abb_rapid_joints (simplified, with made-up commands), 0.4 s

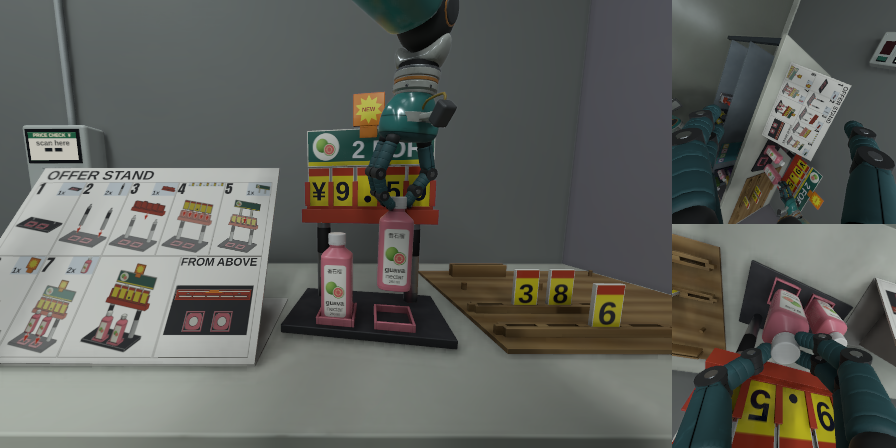R joints 132 -7 104 128 78 84 26, 354 -396 228, 20 -11 -97, 49 87 0, 20, tips 0 -19 145, 12 19 146, -12 17 146. L joints 105 108 -49 118 -60 76 24, 397 278 415, 56 -36 -75, 71 -25 66, 126, tips 0 75 145, 12 -74 147, -12 -74 147. Torso joints 471. Base. Head -46 6. Camera 172 -66 225, 69 -71 -11, -72 -70 0
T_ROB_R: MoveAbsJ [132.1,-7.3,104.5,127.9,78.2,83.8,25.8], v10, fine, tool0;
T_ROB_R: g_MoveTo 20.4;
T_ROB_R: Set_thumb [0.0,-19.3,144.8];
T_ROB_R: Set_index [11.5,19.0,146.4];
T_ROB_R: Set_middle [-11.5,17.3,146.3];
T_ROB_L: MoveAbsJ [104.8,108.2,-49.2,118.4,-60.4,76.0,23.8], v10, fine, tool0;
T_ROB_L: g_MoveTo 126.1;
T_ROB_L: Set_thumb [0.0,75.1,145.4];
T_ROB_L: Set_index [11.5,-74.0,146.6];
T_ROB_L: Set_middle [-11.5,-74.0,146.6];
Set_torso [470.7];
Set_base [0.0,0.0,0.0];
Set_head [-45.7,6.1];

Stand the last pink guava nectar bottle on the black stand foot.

T_ROB_R: MoveAbsJ [128.1,-6.9,107.9,127.8,82.2,82.7,23.5], v100, fine, tool0;
T_ROB_R: g_MoveTo 5.4;
T_ROB_R: Set_thumb [0.0,-0.7,136.8];
T_ROB_R: Set_index [11.5,3.2,140.5];
T_ROB_R: Set_middle [-11.5,1.6,140.3];
T_ROB_L: MoveAbsJ [104.8,108.3,-49.2,118.4,-60.3,75.9,23.6], v10, fine, tool0;
Set_head [-45.6,6.1];
